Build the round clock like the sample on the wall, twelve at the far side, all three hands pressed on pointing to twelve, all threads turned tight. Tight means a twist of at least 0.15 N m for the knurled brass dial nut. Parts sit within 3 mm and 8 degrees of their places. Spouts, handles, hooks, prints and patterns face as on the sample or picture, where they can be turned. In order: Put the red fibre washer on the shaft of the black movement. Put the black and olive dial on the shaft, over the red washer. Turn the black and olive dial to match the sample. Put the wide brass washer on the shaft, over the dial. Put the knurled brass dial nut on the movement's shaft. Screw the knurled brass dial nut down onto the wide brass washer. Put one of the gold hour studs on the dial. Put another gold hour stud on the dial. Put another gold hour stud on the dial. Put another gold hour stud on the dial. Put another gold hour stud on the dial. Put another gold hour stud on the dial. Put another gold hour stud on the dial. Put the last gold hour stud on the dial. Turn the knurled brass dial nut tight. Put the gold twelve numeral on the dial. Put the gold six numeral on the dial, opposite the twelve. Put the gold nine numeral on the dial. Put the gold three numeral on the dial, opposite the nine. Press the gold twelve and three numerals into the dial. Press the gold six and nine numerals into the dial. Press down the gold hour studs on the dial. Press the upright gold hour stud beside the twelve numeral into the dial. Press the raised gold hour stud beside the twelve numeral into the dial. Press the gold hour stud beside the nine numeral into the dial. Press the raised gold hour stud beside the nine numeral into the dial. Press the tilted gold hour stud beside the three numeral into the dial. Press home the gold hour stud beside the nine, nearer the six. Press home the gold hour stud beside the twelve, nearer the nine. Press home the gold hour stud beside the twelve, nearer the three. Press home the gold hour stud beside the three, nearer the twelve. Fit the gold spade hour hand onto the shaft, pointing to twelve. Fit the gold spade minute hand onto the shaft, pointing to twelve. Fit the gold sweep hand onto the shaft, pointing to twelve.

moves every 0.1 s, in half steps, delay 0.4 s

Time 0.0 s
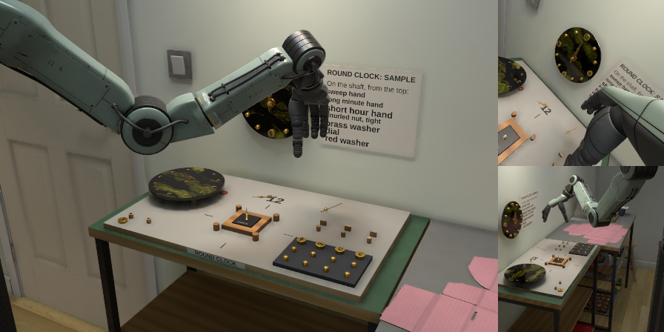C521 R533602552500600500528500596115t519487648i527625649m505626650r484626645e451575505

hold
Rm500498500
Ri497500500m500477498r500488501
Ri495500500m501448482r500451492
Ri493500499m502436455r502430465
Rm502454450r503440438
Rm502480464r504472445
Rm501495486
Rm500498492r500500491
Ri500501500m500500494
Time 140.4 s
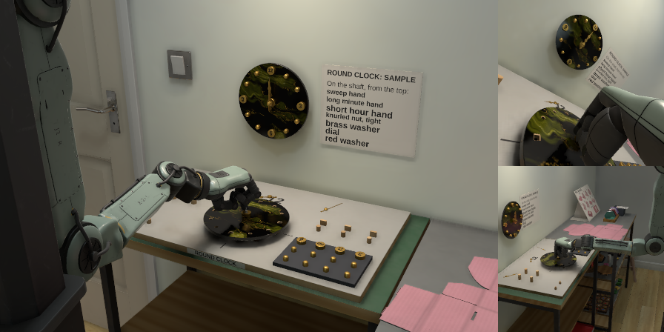C521 R499646556540586530570450551000t527552597i523556649m508552589r486548580e427606439

R494504478
R494504487
hold
hold
R488498488i500499500
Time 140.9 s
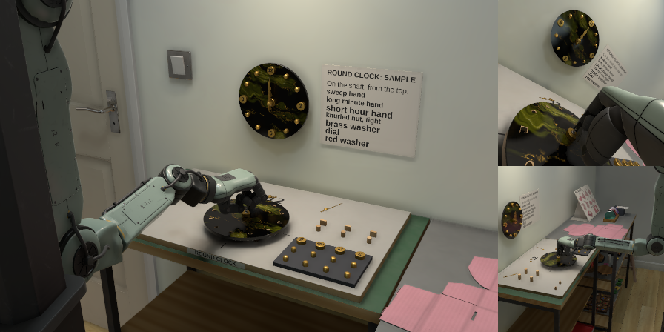C521 R501646551541586530570450551000t527553597i523560650m508552589r486548580e426606435

R478492482
R473492491i500498499
R472494504
R478500517i500499500
R489504526i500499500
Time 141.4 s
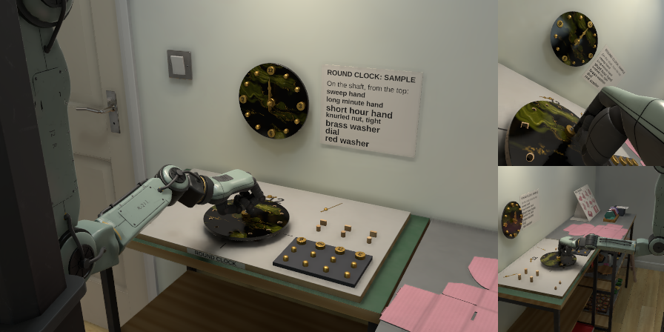C521 R498645548541586530570450551000t527553596i523559649m508552589r486548580e425606432

R503510527i500500501
R512512523
R519508516
R523508509
R524508503
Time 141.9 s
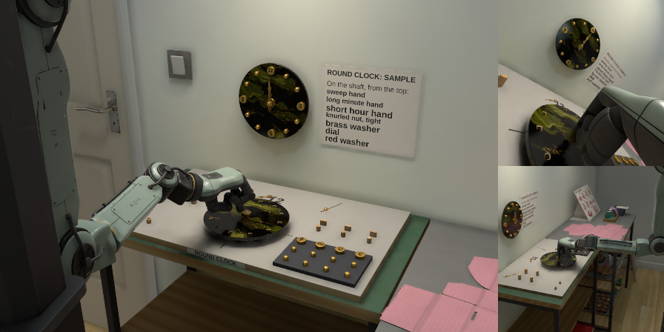C521 R494646553541586529570450551000t527553596i523557649m508552589r486548580e426606435

R523506493i500501500
R520504482
R512504475
R502504473i499501501
R492504474
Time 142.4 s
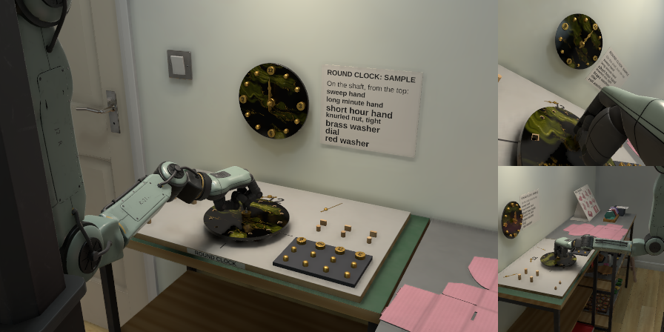C521 R500646555540586530570450551000t527553596i523558649m508552589r486548580e427606439

R486498476i500499500
R479492481i501494498
R473492491i501493498
R472494504i500498500
R480498518
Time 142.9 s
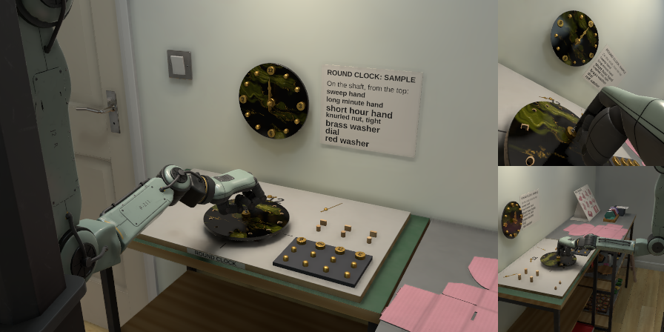C521 R500646549541586530570450551000t527553596i522561650m508552589r486548580e425606434

R489504526
R501510526
R512512523
R520508517
R523508509
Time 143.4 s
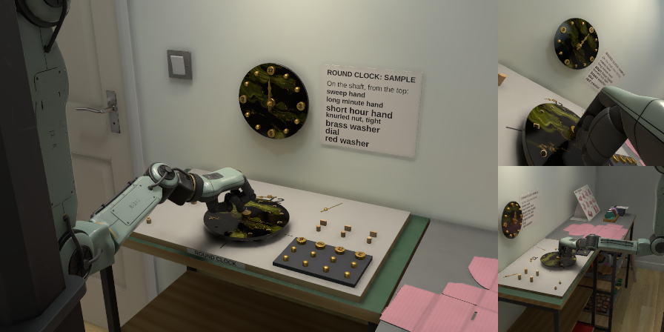C521 R494645551541586530570450551000t527553596i523557649m508552589r486548580e426606434

R524508503i500502501
R523506493
R519506483
R511504477
R504502474
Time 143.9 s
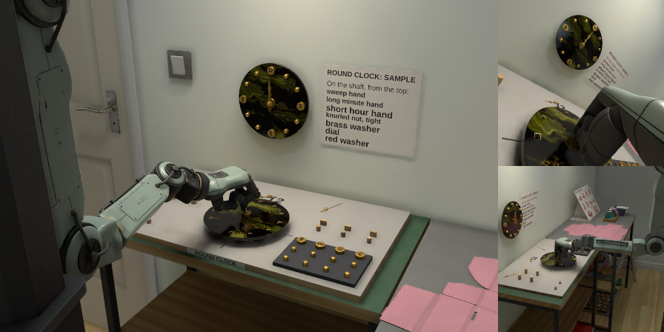C521 R498646556541586530570450551000t527553597i523557649m508552589r486548580e427606439

R495502476i500498499
R493502484
Ri500497499
R498502499i500496499
Ri501494498
